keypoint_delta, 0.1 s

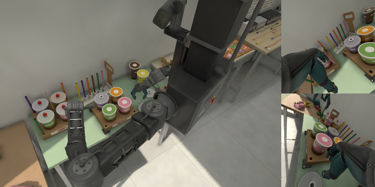R 50 1021 888, -1 100 -1, -100 -1 3, 44, tips 15 17 124, 24 76 125, 6 76 125, -10 41 66. L -296 929 657, 0 100 0, 48 0 -88, 89, tips 14 5 124, 24 -98 126, 6 -99 125, -10 -40 66. Base. Camera 1151, 4 74 67, 100 -6 0

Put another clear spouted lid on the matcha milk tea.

R532546503506500500497500500t500500500i500501499m500500500r500500500 L500500500500500500500500500t500500500m500500500r500499499 B500500500
